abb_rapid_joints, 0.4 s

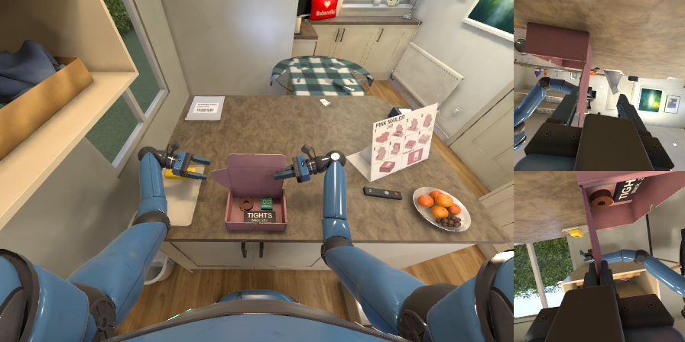R joints 9 23 86 74 -106 104, 551 -79 1101, -4 94 -34, -100 -4 0, 9. L joints 22 37 58 68 -113 83, 603 221 1070, -1 -93 -37, 100 -3 4, 70. Torso joints 766. Base. Head 0 52. Camera 106 0 1686, 62 0 -78, 0 -100 0
T_ROB_R: MoveAbsJ [8.6,22.5,86.2,74.0,-106.4,104.4], vmax, fine, tool0;
T_ROB_R: g_MoveTo 9.1;
T_ROB_L: MoveAbsJ [22.0,36.8,58.2,68.4,-112.9,83.5], vmax, fine, tool0;
T_ROB_L: g_MoveTo 70.3;
Set_torso [766.5];
Set_base [0.0,0.0,0.0];
Set_head [0.0,51.5];

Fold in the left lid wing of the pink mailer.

T_ROB_R: MoveAbsJ [8.5,22.5,86.3,73.7,-106.2,104.4], vmax, fine, tool0;
T_ROB_R: g_MoveTo 0.1;
T_ROB_L: MoveAbsJ [18.4,39.0,51.9,69.2,-107.8,84.2], vmax, fine, tool0;
